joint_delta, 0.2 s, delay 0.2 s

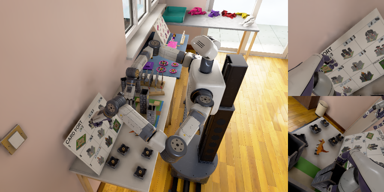R joints 100 22 -100 95 107 -47 -15, 507 68 158, 1 0 -100, 13 99 0, 49, tips 15 13 124, 24 78 125, 6 78 125, -10 42 56, -22 42 51. L joints 93 66 -72 94 80 -76 21, 599 367 272, 0 0 -100, -99 13 0, 74, tips 15 -3 124, 24 -91 126, 7 -91 125, -10 -40 66, -21 -39 59. Torso joints 557. Base. Camera 276 1000 1060, 11 -75 -65, -99 -13 -2

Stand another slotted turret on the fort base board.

R500498484500501516497485t501508499i499496500m500495499r500500500l501499500 L500500500500500500500499t500500500i500500500m500500500r500500500l500500500 B500500500
